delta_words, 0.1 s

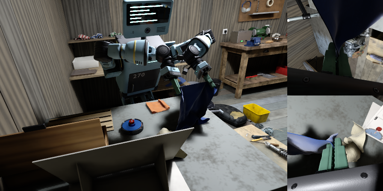R 145 330 741, 30 75 -59, -60 -33 -73, 2. L 329 341 809, 43 69 -59, 11 61 79, 2. Base. Camera 558, -3 42 91, 100 7 0

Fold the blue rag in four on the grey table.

R left 10 down 25 away 21 tipaway 4 tipleft 1 open 3 L left 10 down 25 away 23 tipaway 5 ccw 1 tipleft 1 close 2 B500500500
